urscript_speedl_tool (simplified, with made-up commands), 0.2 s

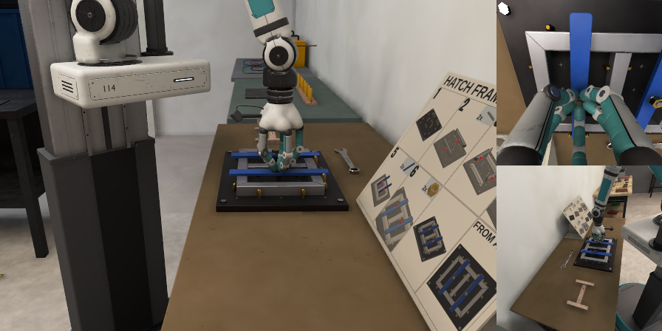R 70 331 913, 0 100 0, 80 0 60, 13, tips 0 -15 146, 14 -4 146, 8 11 146, -8 11 145, -14 -4 146. Base. Camera 1255, 0 34 94, 100 1 0

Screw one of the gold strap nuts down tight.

speedl(in_tool([0.000, 0.000, 0.000, 0.01, 0.00, 1.96]), a=5)
rq_move(255)
set_thumb([0.000, 0.000, 0.000])
set_index([0.000, 0.000, 0.000])
set_middle([0.000, 0.000, 0.000])
set_ring([0.000, 0.000, 0.000])
set_little([0.000, 0.000, 0.000])
set_base([0.000, 0.000, 0.00])
